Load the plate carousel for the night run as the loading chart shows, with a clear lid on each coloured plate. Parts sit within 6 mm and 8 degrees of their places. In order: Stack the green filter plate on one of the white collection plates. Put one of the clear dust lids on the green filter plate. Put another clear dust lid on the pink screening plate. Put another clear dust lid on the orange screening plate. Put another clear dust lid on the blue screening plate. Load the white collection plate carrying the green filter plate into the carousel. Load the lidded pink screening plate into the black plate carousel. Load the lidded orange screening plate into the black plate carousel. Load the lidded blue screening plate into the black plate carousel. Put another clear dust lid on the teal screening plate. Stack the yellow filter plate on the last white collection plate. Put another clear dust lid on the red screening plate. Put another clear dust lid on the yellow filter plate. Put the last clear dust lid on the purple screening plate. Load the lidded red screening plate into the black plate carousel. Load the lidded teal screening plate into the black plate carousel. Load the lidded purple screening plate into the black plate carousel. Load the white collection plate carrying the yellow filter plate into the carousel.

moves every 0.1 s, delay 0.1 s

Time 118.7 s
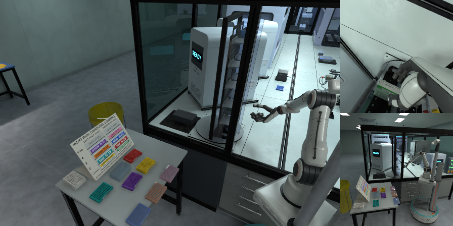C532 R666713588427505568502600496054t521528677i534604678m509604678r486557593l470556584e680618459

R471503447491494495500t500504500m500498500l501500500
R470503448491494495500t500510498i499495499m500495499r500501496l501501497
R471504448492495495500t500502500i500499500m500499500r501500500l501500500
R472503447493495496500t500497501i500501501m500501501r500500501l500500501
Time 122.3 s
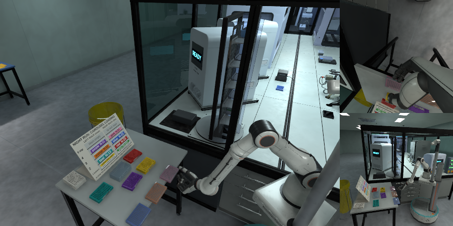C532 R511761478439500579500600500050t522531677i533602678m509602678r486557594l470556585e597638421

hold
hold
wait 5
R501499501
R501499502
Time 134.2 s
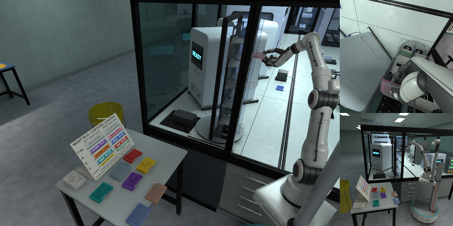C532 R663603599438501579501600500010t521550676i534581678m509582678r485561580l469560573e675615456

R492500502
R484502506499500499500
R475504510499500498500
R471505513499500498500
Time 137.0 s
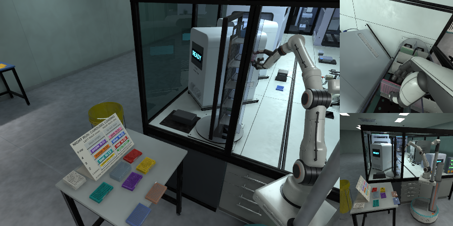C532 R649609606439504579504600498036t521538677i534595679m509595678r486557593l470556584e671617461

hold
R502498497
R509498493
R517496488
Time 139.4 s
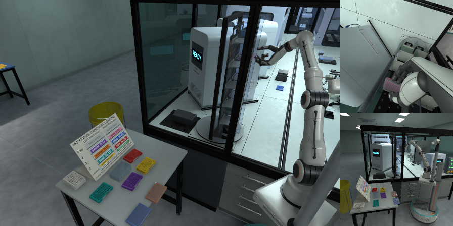C532 R654602607433500575500600500036t521538677i534595679m509595678r486557594l469555585e676624470

R501499501
R495498501
R491499503
R489500505
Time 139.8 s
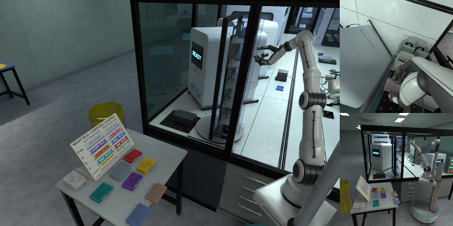C532 R652602609433500575500600500036t521538677i534595679m509595678r486557594l469555585e676626473

R490499504
R491499503
R493498502
hold
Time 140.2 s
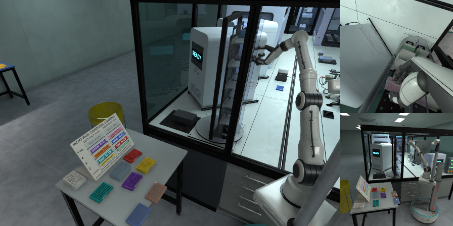C532 R649602610433500575500600500036t521538677i534595679m509595678r486557594l469555585e675629476

R499499500
hold
hold
hold
R512498491t500495500i500505499m500505500
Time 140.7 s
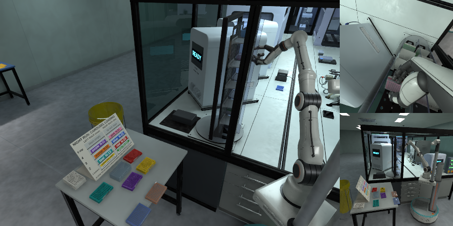C532 R648602611433500575500600500036t521538677i534595679m509595678r486557594l469555585e675629477

R525498483t500493500i500507500m500509500
R541498473i500506500m500506500
R547500469
R532505474501501501500
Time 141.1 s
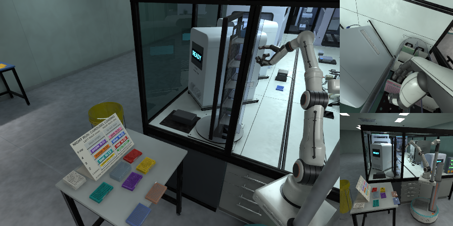C532 R661602603434499575500600500050t521531677i534602678m509603678r486557594l469555585e679620464

R510511481503503501500
R499515485504504501500
R500514484504504501500
R501513485503504502500
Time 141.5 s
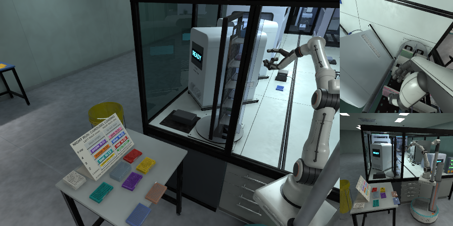C532 R667606596437493577497600506050t521531677i534602678m509602678r486557594l469555585e675611446

R500513485503504502500
R494520483504505500500
R487527481506507499500
R482530479507508499500
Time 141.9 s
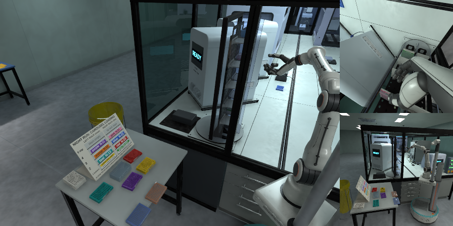C532 R667614590442486581495599514050t521531677i534602678m509602678r486557594l469555585e669607431

R480532477506508498500
R478535474507510497500
R475538471508511496500
R478532473506510497500
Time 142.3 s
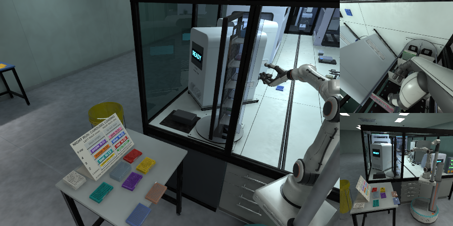C532 R658628580454476585501596527050t521531677i534602678m509602678r486557594l469555585e664606410

R484522478503509498500
R487517482502507498500
R487515483503507498500
R487515483503507498500
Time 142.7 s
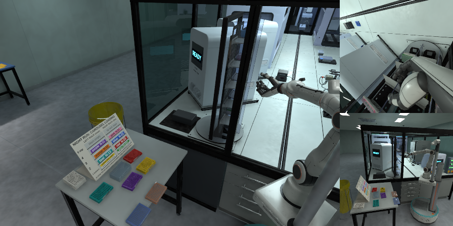C532 R652638571465472589508594533050t521531677i534602678m509602678r486557594l469555585e666608398

R486519478501508498500
R484528470499511498500
R481532463497513498500
R479534458493512497500
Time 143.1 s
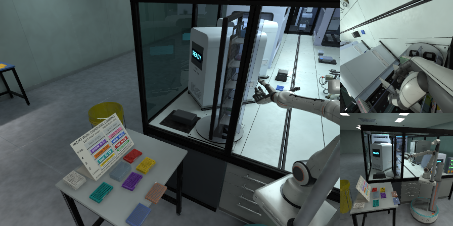C532 R646648559478471593517593533050t521531677i534602678m509602678r486557594l469555585e673611390

R479533456491511497500
R476530455490509498500
R473526454490507499500
R470523454490506499500
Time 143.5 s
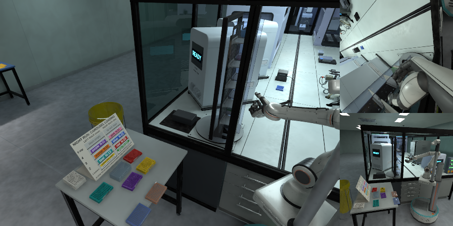C532 R637662539492485599525595517050t521531677i534602678m509602678r486557594l469555585e687613390

R466521454491504500500
R462521456492501501500
R459522458493499501500
R455524460494497501500
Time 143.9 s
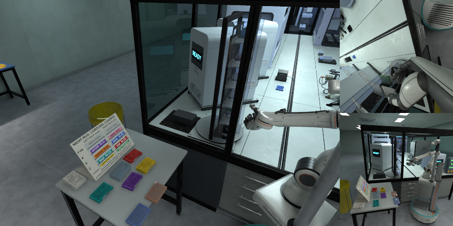C532 R623673518496499600526596502050t521531677i534602678m509602678r486557594l469555585e693612401

R452526463496496502500
R451528467497494503500
R451530470498492503500
R451532471499492503500
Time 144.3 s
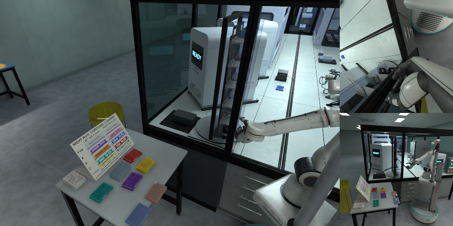C532 R602686501490505599524597498050t521531677i534602678m509602678r486557594l469555585e683608413

R450533471499491504500
R450533472498490504500
R452534473498490504500
R451535472498491504500
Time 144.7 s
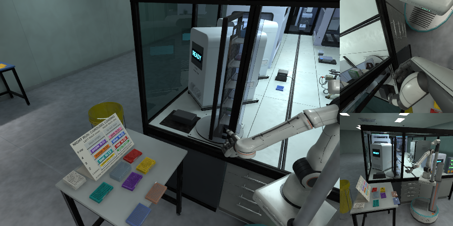C532 R580700487479504598520598500050t521531677i534602678m509602678r486557594l469555585e663606418

R450534472497491503500
R449534472497491503500
R450533473498491504500
R450533473498491503500
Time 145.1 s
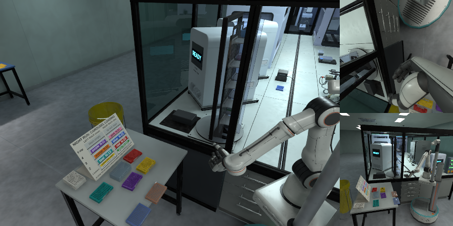C532 R558715474469505595516599500050t521531677i534602678m509602678r486557594l469555585e640610416

R449533473498491503500
R447534473499490504500
R448533473499490504500
R449533473498490503500
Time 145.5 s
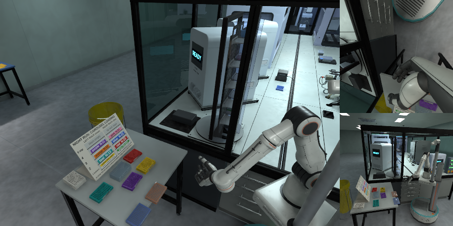C532 R536730462459503591511599502050t521531677i534602678m509602678r486557594l469555585e619619410

R448533472498490504500
R449533472498490504500
R450534472498490504500
R453532475498490504500
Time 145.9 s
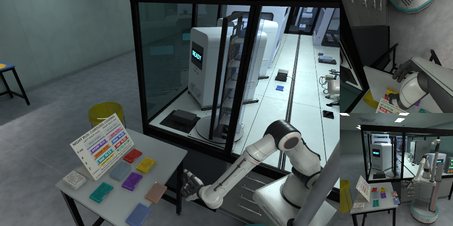C532 R510746447447501585505600502050t521531677i534602678m509602678r486557594l469555585e603633404

R458530479498491503500
R465527484498492502500
R472523489498494502500
R479518495498495502500
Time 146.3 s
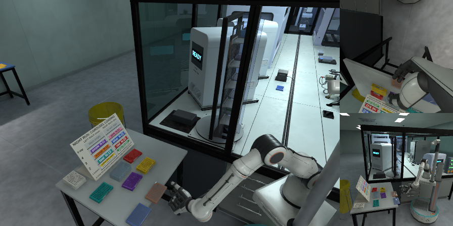C532 R496756440441500581501600501050t521531677i534602678m509602678r486557594l469555585e594646400

R486512499
R493508501
R497503501
R499500501
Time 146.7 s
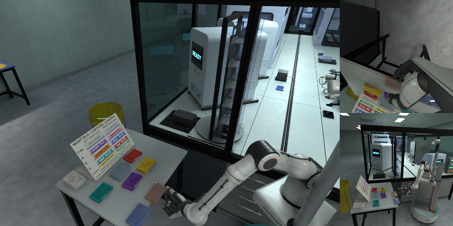C532 R491761439438500579500600500050t521531677i534602678m509602678r486557594l469555585e591649400

hold
hold
hold
hold
R501500502
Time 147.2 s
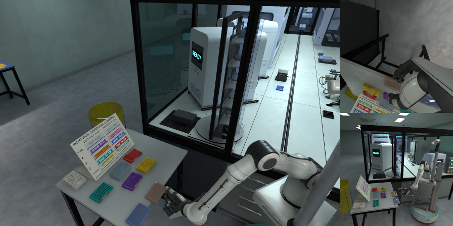C532 R490761439438500578500600500050t521531677i534602678m509602678r486557594l469555585e591649401

R501500503
hold
hold
hold
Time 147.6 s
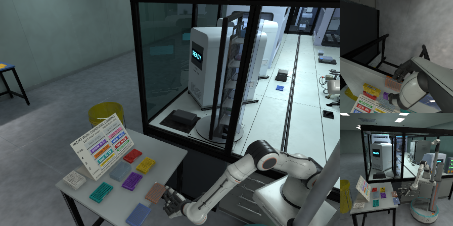C532 R490762440438500578500600500050t521531677i534602678m509602678r486557594l469555585e591649401

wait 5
R502507500t500507500i500494500m500495500
R502516500
R501522501500499500500t500507500i500494500m500495500
R498521502t500501500i500498500m500499500
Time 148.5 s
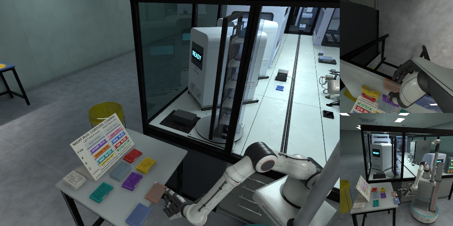C532 R490768440438500578500600500038t521538677i534596678m509597678r486557594l469555585e589653400

R493514505t501505499i499496499m500497499r500500499l501500499
R487505508t500501500i500499500m500498500r499500500l501500500
R486500509t500503500i500498500r500500499
R488500508t500506498i500497499m500497499r500500497l500501497
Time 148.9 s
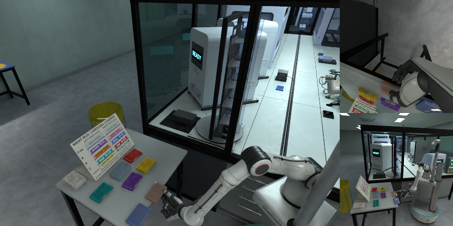C532 R485772443438500578500600500033t522540677i534594678m509595678r486557593l470555585e586659402

R491499505t500499500i500500499m500499500r500500501l500500501
R494499504i500501500l500500501
Rr500500502
hold
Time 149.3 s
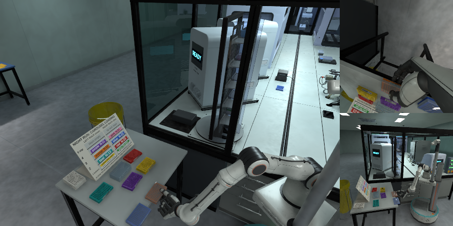C532 R482772445437500578500600500033t521540676i534594678m509594678r486557594l470556585e585660403

hold
Rt500503500i500498500m500498500
Rt500505500i500496500m500495500
Rt500505500i500496500
Rt500504500i500496500m500495500
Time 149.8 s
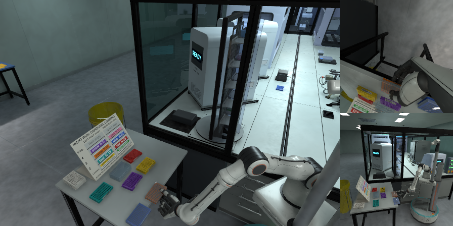C532 R482772445437500578500600500025t522544677i534590678m509590678r486557594l470556585e585660403

Rt500504500i500496500m500495500
Rt500504500i500496500m500495500
Rt500504500i500495500m500495500
Rt500504500i500495500m501500500
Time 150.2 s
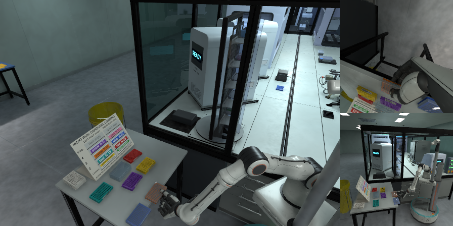C532 R482772445437500578500600500015t522548677i534585678m509584678r486557594l470556585e585660403

Rt500504500i500495500m500501500
Rt500502499i500499499m500498499
Rt500510497i499495498m499493498r500500497l501500498
Rt501519493i498491496m499489496r500500496l501500496
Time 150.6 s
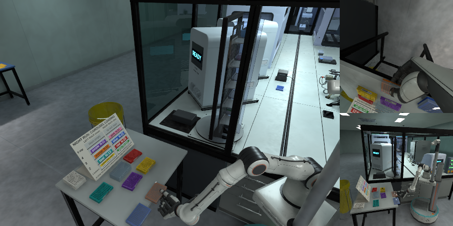C532 R482772445437500578500600500013t522549677i534584678m509584678r486557593l470556584e585660403

Rt502527490i497487495m499487494r500500496
Rt503526490r500500496l501501496
Rr500500496l501501496
Rt503525491r500501496
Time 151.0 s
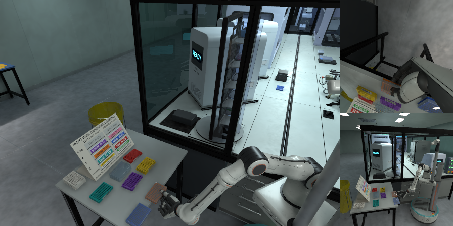C532 R482772445437500578500600500010t521551676i533583677m509583677r486557588l470557579e585660403

Rr500501496l500501497
Rr500501496l500501497
hold
R501498500r499501497l500501497
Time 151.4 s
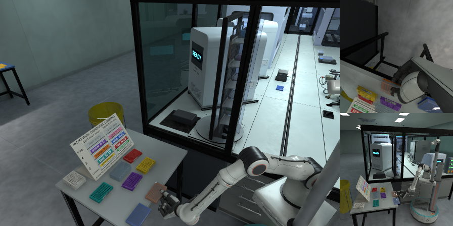C532 R482772445437500578500600500010t521551676i533583677m509583677r486558583l470558575e585660403

R502490499
R505480499r499502498l500501498
R510469502500499500500
R516461506501498500500
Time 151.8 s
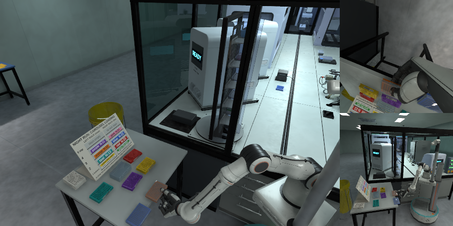C532 R484764444436500577500600500010t521551676i533583677m509583677r486560581l469559573e588653404

R523454512501496500500r500502499
R528450517500495500500
R532449522500495501500
R534451524501495500500
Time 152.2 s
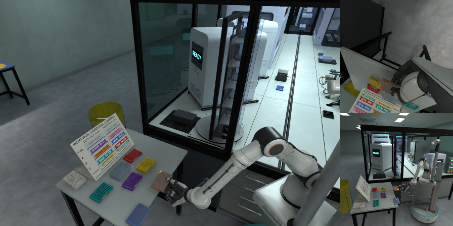C532 R497741452429500571500600500010t521551676i533583677m509583677r486561580l469559573e603632410

R535453525501495500500
R536454525500495500500
R537454526500494500500
R538454527500494500500
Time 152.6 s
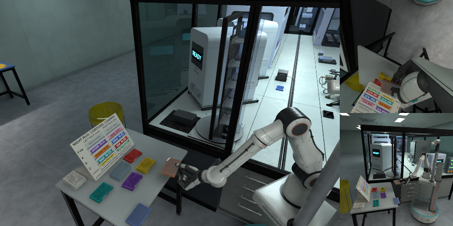C532 R510724461423501564501600499010t521551676i533583677m509583677r486561580l469559573e627615417

R538456528500494500500
R537457528500493501500
R537458530500491501500
R538461531501490501500
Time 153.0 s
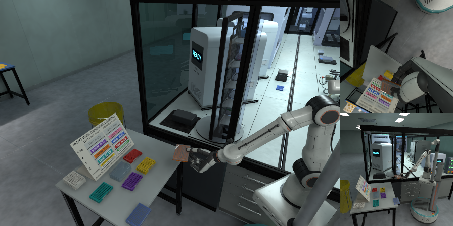C532 R526705473415501553501600499010t521551676i533583677m509583677r486561580l469559573e657606419

R539465531501490501500
R539470530501490500500
R540476529501490500500
R540483526501490500500
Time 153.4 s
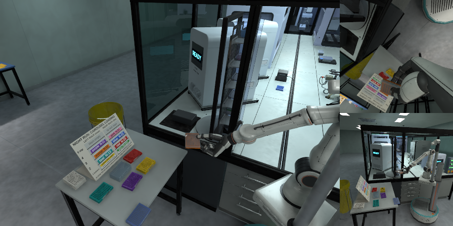C532 R543692485407501537501600500010t521551676i533583677m509583677r486561580l469559573e677607411

R540485524500490500500
R541487521500490500500
R543488520500490500500
R545489518500491501500
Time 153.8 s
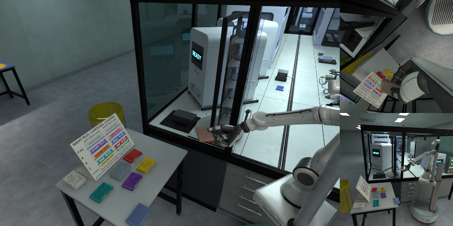C532 R561687493402502521502600499010t521551676i533583677m509583677r486561580l469559573e678608401

R549489516501491501500
R551491514501491501500
R554491513500492501500
R556491511500494501500
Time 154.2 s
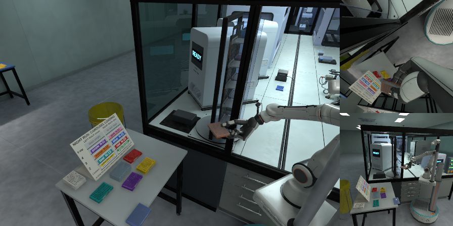C532 R583683499400501508501600499010t521551676i533583677m509583677r486561580l469559573e671609397

R558491510501495502500
R559492509501496502500
R560492509
R560492508
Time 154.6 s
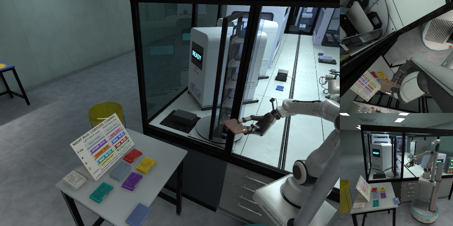C532 R609679502400500503500600500010t521551676i533583677m509583677r486561580l469559573e664608400

R559490510500502500500
R558488514500505500500
R553483520500509500500
R547478526501514501500
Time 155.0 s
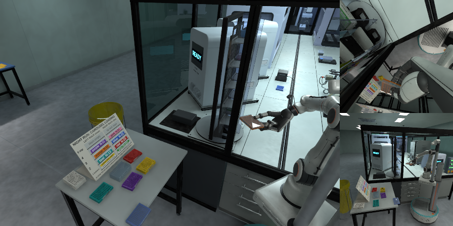C532 R635674509401501511501600500010t521551676i533583677m509583677r486561580l469559573e661607406

R536472533501518501500
R528468539501521500500
R522466542500523500500
R518465543500525501500
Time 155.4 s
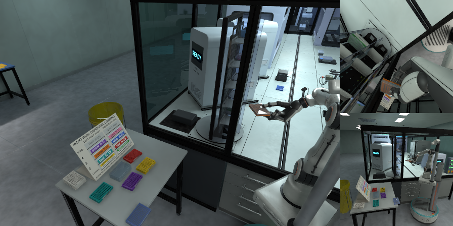C532 R648661527408501539501600500010t521551676i533583677m509583677r486561580l469559573e660607406

R516465543500525500500
R515465544499525500500
R510466545499524500500
R503470544500522500500
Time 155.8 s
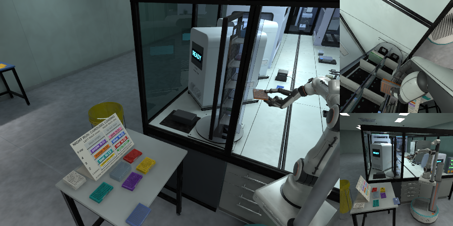C532 R654647547427502568501600498010t521551676i533583677m509583677r486561580l469559573e660607404

R490478537501516500500
R479487529502509501500
R476495520
R479500514501502500500
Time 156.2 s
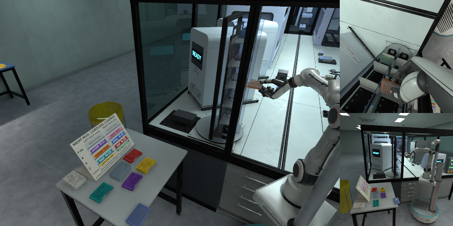C532 R647641561438500578500600500010t521551676i533583677m509583677r486561580l469559573e663607406

R485501509
R490500506
hold
hold
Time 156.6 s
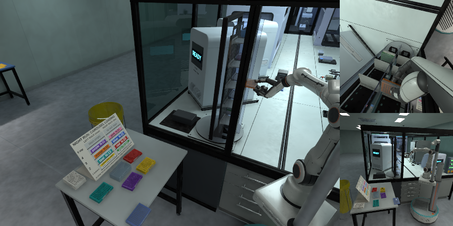C532 R643641564438500579501600500010t521551676i533583677m509583677r486561580l469559573e664606408

hold
hold
hold
R500500499
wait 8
R493501504499500500500
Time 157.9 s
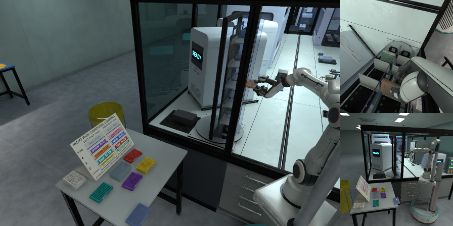C532 R643641564438500579501600500010t521551676i533583677m509583677r486561580l469559573e664606408

R484503510499499499500
R476505516499499498500
R473506517499499498500
R477506514499499499500
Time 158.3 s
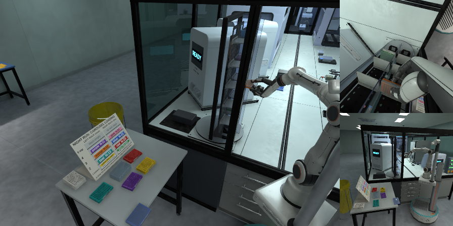C532 R635643569438503578503600499010t521551676i533583677m509583677r486561580l469559573e665606414

R485507509499499499500
R493507504
R499506500
R501504499
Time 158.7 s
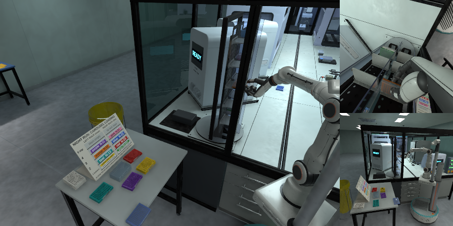C532 R629646573437505577504600498010t521551676i533583677m509583677r486561580l469559573e666606417

R501503500
R502503501
R502502501
hold
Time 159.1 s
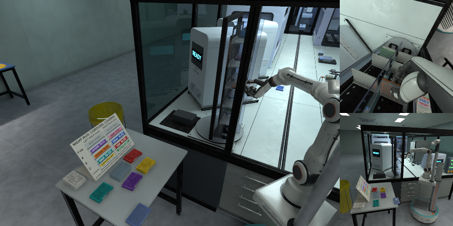C532 R629647573437504577504600498010t521551676i533583677m509583677r486561580l469559573e666606418

Rt501519494i499491497m499490496
R500501499t500506498i500497499m500497499
Rt500499500i500501500m500501500
Rt500499500i500502500
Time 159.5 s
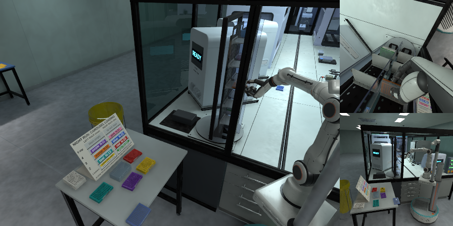C532 R629647573437504577504600498012t521550676i534583678m509583678r486561580l469559573e666606418

Rt500499500i500502500m500502500
Rt500499500i500502500m500503500
Rt500495500i500506500m500506500r500499502l500499502
Rt500489500i500509500m500510500r500500505l500498505
